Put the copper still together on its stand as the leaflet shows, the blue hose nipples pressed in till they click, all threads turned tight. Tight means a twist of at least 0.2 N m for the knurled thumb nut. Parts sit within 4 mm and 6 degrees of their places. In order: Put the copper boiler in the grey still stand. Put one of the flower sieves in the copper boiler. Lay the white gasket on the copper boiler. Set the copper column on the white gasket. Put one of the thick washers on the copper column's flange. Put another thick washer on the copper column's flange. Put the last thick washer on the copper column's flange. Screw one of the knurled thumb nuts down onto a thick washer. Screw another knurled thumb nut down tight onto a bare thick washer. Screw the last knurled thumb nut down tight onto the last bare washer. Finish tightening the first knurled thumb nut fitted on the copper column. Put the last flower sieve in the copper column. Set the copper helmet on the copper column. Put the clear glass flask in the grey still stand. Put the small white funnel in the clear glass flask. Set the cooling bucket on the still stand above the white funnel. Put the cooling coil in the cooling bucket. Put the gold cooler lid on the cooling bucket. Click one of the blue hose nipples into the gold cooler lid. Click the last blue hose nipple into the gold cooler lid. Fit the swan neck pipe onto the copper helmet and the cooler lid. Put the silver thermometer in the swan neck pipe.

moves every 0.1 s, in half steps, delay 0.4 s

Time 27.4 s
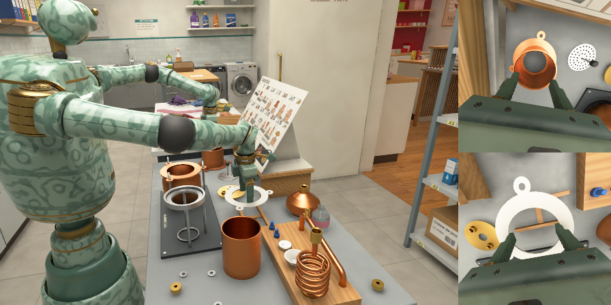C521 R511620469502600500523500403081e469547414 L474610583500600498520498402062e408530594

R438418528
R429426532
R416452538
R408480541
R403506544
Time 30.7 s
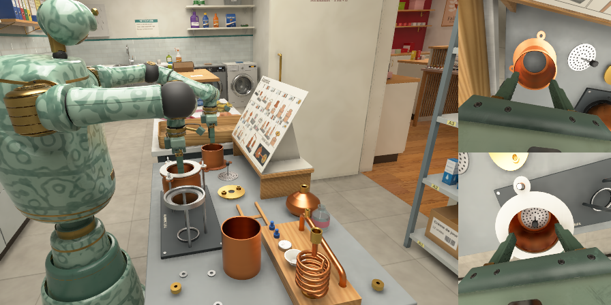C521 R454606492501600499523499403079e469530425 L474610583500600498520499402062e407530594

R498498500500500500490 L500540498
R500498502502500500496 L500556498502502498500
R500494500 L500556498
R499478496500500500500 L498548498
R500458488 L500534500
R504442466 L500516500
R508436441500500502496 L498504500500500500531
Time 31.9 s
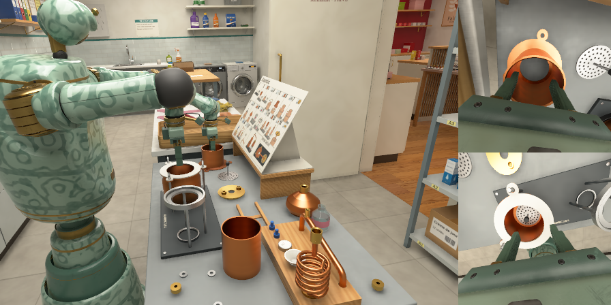C521 R455594483501600500523500403061e470521418 L474625583500600499519499402076e410538592

R518490383497500504493
R517496381495500503500
R516502383497500506495
R517510381 L498496500
R519520381497500504500
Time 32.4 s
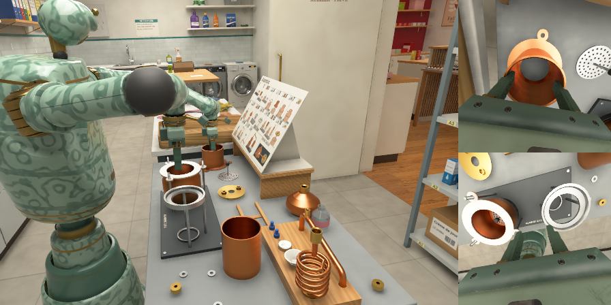C521 R459587454497600500523500403041e465518387 L474625583500600499519499402078e410538592

R517530387495500503500
R515544391495502503500
R512566407497502504500
R511588427
R507602448498500502500
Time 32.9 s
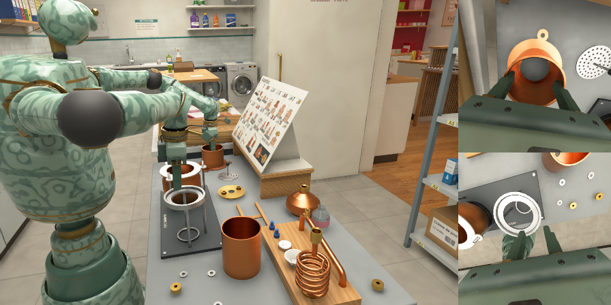C521 R464589425494600499523500403036e449523359 L474625583500600499519499402078e410538592

R505610460
R503608470
R502602474
R502582478
R501556484
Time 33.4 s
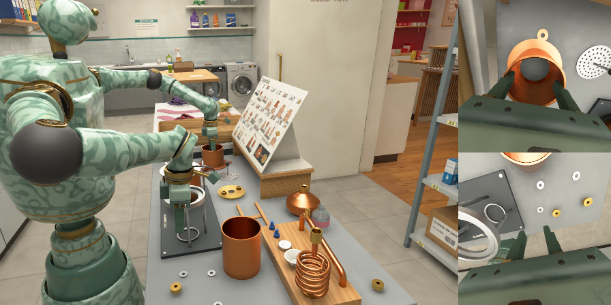C521 R467610406491600497522500403036e437532348 L474625583500600499519499402078e410538592

R499530492
hold
R498500500500500500500
hold
hold
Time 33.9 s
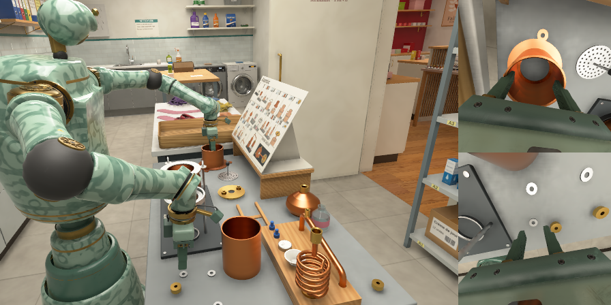C521 R467631400491600497522499403036e438540349 L474625583500600499519499402078e410538592

R500500500
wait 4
L499476496
L496454489
L495430471
L490416452500498500500
L489412435
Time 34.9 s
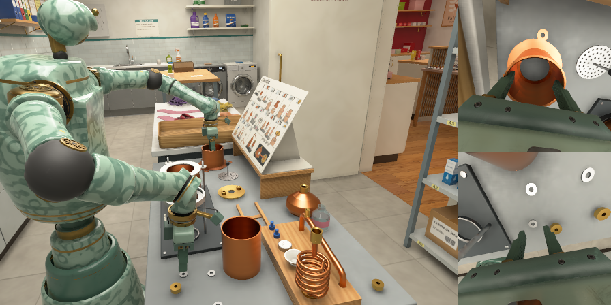C521 R467631400491600497522499403036e439540350 L474625583500600499519499402078e410538592

L485416424e498444498
L484420418
L484418414
L484420414498498500500
L483422412
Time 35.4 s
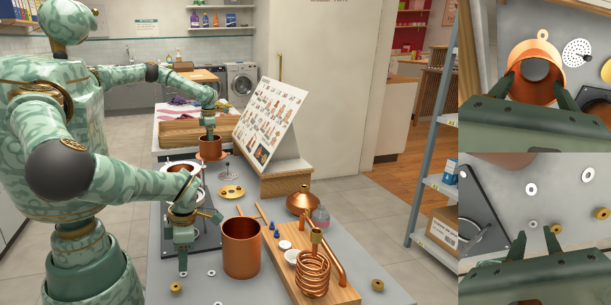C521 R467631400491600497522499403036e439540350 L472608574500600500520500402078e408528594

L483424410
L483428410500500500500
L482432404
L481442397
L480458393500498500500
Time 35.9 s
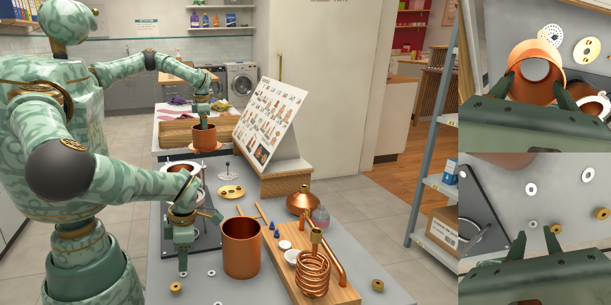C521 R467631400491600497522499403036e439540350 L468589553500600499521499402078e410515591

L478474391
L479490387
L479506387498500500503
L480520395
L480526405
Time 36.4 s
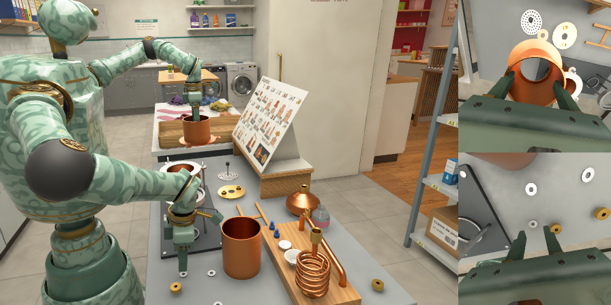C521 R467631400491600497522499403036e439540350 L464574528500600500522500402078e417503580

L484524426
L488516449
L494506475
L497500491498498500500
hold
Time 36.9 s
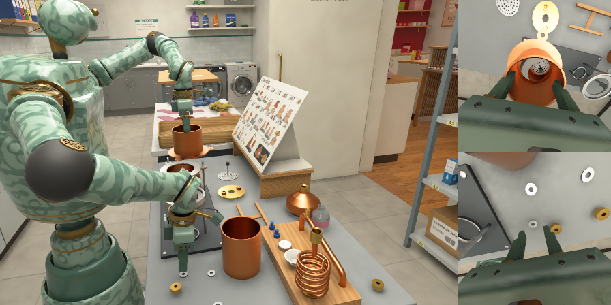C521 R467631400491600497522499403036e439540350 L459577501499600500523500403077e428500561

L498496500500500500500
hold
hold
hold
L482498497
